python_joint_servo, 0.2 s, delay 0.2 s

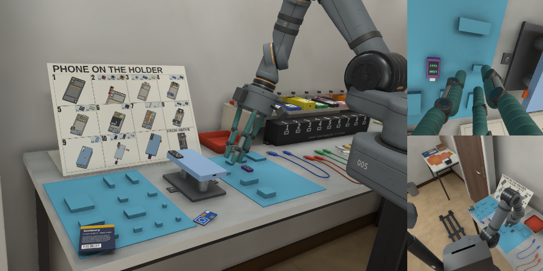R joints 97 -28 33 132 51 28 -110, 239 -390 50, 33 9 -94, 34 92 21, 28. Torso joints 746. Base. Camera 647 439 390, -34 -89 -30, -94 32 10
arm.servo_j([1.694, -0.489, 0.568, 2.309, 0.897, 0.480, -1.917])
arm.gripper.move(0.028)
torso.move(0.746)
base.move(0.000, 0.000, 0.000)

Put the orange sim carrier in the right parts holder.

arm.servo_j([1.661, -0.334, 0.658, 2.265, 1.062, 0.758, -1.872])
